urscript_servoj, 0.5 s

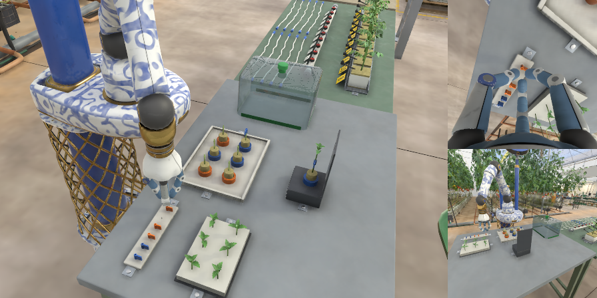R joints 40 30 -2 119 2 31 -48, 356 -263 61, 0 1 -100, 100 8 0, 12, tips 0 -14 147, 12 7 146, -12 7 147. Torso joints 589. Base. Camera 726 -745 719, -32 69 -65, 90 43 3
servoj([0.7059, 0.5298, -0.0282, 2.0771, 0.0356, 0.5428, -0.8426])
rq_move(234)
set_thumb([0.000, -0.014, 0.147])
set_index([0.012, 0.007, 0.146])
set_middle([-0.012, 0.007, 0.147])
set_torso([0.589])
set_base([0.000, 0.000, 0.0000])

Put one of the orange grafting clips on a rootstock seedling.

servoj([0.7000, 0.5320, -0.0338, 2.0782, 0.0260, 0.5341, -0.8426])
set_index([0.012, 0.007, 0.147])
set_base([0.000, 0.000, -0.0001])
